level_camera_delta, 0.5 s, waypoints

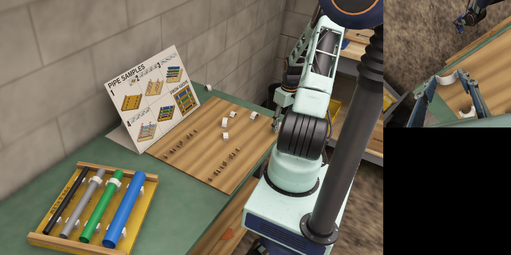R 396 911 1207, 0 100 0, -82 0 -58, 60. Base. Camera 943, 1 61 79, 100 -2 0

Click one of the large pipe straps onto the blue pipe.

R489460493500502500491
